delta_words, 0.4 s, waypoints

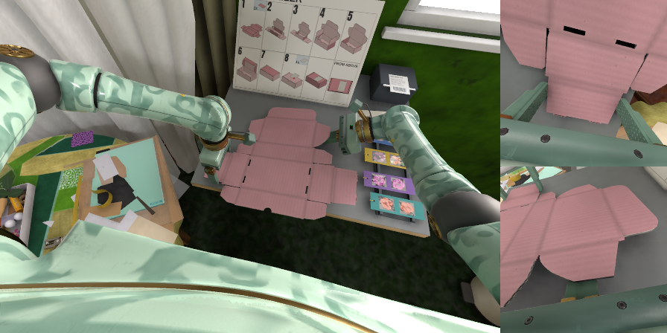R 208 555 404, -79 59 18, 22 -1 98, 0. L -85 559 321, 0 100 2, -27 2 -96, 100. Base. Camera 1374, 0 87 49, 100 0 0

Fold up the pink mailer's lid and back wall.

R right 0 L near 1 ccw 1 open 10 B500500500
